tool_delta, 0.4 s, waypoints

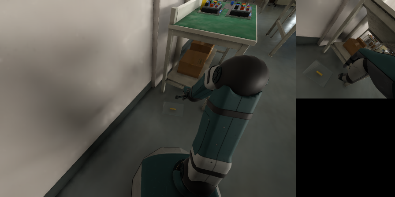R 273 639 552, 4 98 17, 22 -17 96, 12, tips 15 28 125, 15 67 126, 7 44 74. Base. Head 0 50. Camera 1091, 0 77 64, 100 0 0

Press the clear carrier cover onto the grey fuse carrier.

R500484592500500500500t500500500i500500500m500500500 E500500
